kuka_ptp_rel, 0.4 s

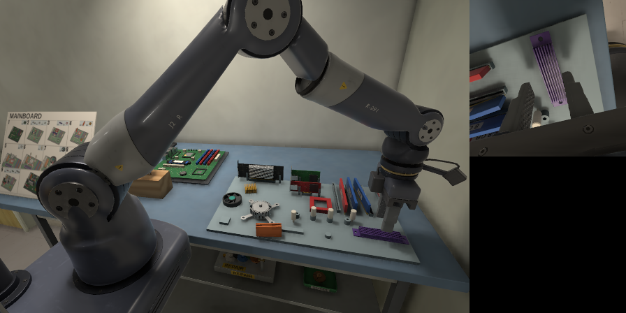R joints 67 58 60 0 63 25, 289 -528 56, 0 1 -100, -100 3 0, 36. Torso joints 539. Base. Camera -183 -334 424, 86 28 -42, 27 -96 -7

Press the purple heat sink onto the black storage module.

PTP_REL {A1 0.03, A2 0.96, A3 -0.12, A4 0.00, A5 -0.84, A6 -0.03}
